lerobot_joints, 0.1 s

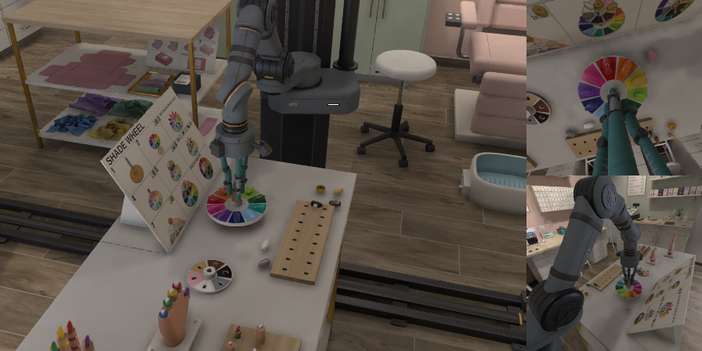R joints 35 -19 32 103 -14 52 45, 544 -196 88, 0 0 -100, -97 -25 0, 24. Torso joints 703. Base. Camera 1769 -139 985, -82 1 -57, 1 100 1
{"j1.pos": 35.3, "j2.pos": -18.9, "j3.pos": 32.1, "j4.pos": 103.3, "j5.pos": -13.7, "j6.pos": 51.9, "j7.pos": 45.5, "grip.pos": 19, "t1.pos": 702.6, "forward.pos": 0.0, "left.pos": 0.0, "turn_left.pos": 0.0}

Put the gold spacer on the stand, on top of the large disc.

{"j1.pos": 35.3, "j2.pos": -18.9, "j3.pos": 32.1, "j4.pos": 103.6, "j5.pos": -13.6, "j6.pos": 51.5, "j7.pos": 45.6, "grip.pos": 27, "t1.pos": 702.5, "forward.pos": 0.0, "left.pos": -0.2, "turn_left.pos": 0.0}
